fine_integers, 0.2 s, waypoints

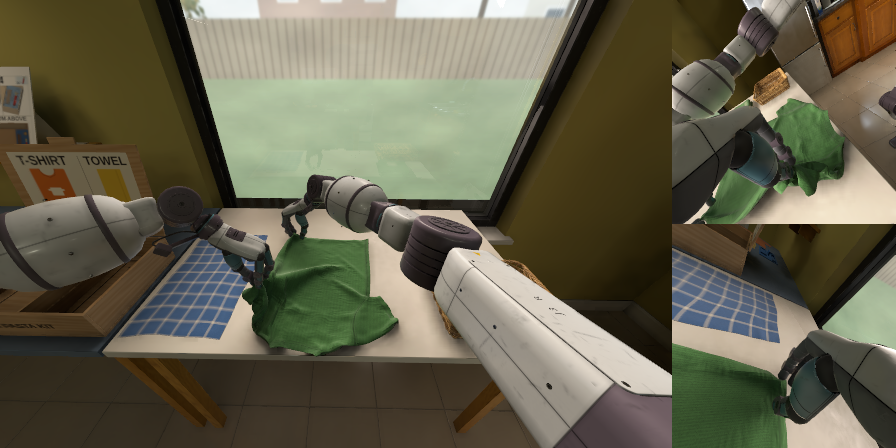R 953 159 32, 0 1 -100, 47 88 1, 29, tips 21 33 153, 30 83 154, 6 82 155. L 640 209 117, 0 -9 -100, -3 100 -9, 0, tips 22 -47 154, 34 -61 155, 6 -59 154. Base. Head 0 35. Camera 233 0 581, 82 0 -57, 0 -100 0
95337,15892,3182,7633,30472,164,2884,2141,3321,15307,2991,8255,15427,577,8235,15467,63970,20856,11690,399,-31323,1413,0,2195,-4677,15399,3412,-6136,15470,648,-5913,15396,0,0,0,-2,6093

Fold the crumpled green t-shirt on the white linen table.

95338,16091,4082,7631,30468,165,2868,2137,3336,15306,2994,8308,15419,574,8226,15470,63953,20851,11674,401,-31324,1411,0,2449,-7539,14216,2842,-4392,14686,688,-5204,15007,4,-13,-1,-9,6093
